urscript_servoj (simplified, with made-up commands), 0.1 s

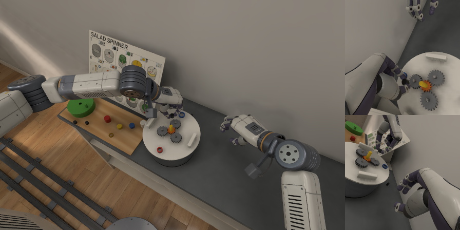R joints 33 46 -27 95 91 -59 -43, 580 -207 198, 17 30 -94, 47 81 34, 27, tips 15 26 124, 24 68 126, 6 68 125, -9 40 66, -21 39 60. L joints 62 27 -69 100 50 -68 28, 564 3 189, -1 0 -100, -77 64 0, 4, tips 16 -33 124, 16 -59 125, 7 -45 63, -10 -43 56, -22 -42 51. Torso joints 811. Base. Camera 241 -194 753, 47 29 -83, 49 -87 -2
right: servoj([0.5682, 0.8065, -0.4767, 1.6541, 1.5799, -1.0280, -0.7479])
right: rq_move(184)
right: set_thumb([0.015, 0.026, 0.124])
right: set_index([0.024, 0.068, 0.126])
right: set_middle([0.006, 0.068, 0.125])
right: set_ring([-0.009, 0.040, 0.066])
right: set_little([-0.021, 0.039, 0.060])
left: servoj([1.0819, 0.4705, -1.2013, 1.7394, 0.8778, -1.1815, 0.4830])
left: rq_move(246)
left: set_thumb([0.016, -0.033, 0.124])
left: set_index([0.016, -0.059, 0.125])
left: set_middle([0.007, -0.045, 0.063])
left: set_ring([-0.010, -0.043, 0.056])
left: set_little([-0.022, -0.042, 0.051])
set_torso([0.811])
set_base([0.000, 0.000, 0.0000])

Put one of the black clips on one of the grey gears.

right: servoj([0.5678, 0.8066, -0.4767, 1.6565, 1.5789, -1.0272, -0.7460])
right: rq_move(185)
right: set_thumb([0.015, 0.025, 0.124])
right: set_middle([0.006, 0.068, 0.126])
left: servoj([1.0989, 0.3630, -1.2231, 1.6546, 0.8383, -1.1827, 0.5084])
left: rq_move(255)
left: set_thumb([0.017, -0.045, 0.121])
left: set_index([0.017, -0.048, 0.121])
left: set_ring([-0.011, -0.043, 0.056])
